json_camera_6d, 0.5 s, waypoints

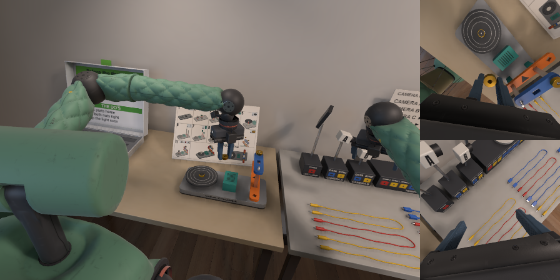R 570 71 789, 36 66 66, 71 26 -65, 110. L 55 57 845, -6 87 50, 94 -12 32, 27. Base. Camera 679, 6 -86 -50
{"right": {"position": [0.570, 0.071, 0.789], "rotation": [0.603, -0.704, 0.375, 0.713, 0.264, -0.650], "gripper": 0.110}, "left": {"position": [0.055, 0.057, 0.845], "rotation": [-0.337, -0.487, 0.806, 0.940, -0.118, 0.321], "gripper": 0.027}, "base": [0.000, 0.000, 0.000]}

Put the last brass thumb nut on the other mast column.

{"right": {"position": [0.570, 0.072, 0.789], "rotation": [0.603, -0.704, 0.376, 0.713, 0.264, -0.649], "gripper": 0.110}, "left": {"position": [0.169, 0.065, 0.821], "rotation": [-0.630, -0.421, 0.652, 0.774, -0.279, 0.568], "gripper": 0.019}, "base": [0.000, 0.000, 0.000]}
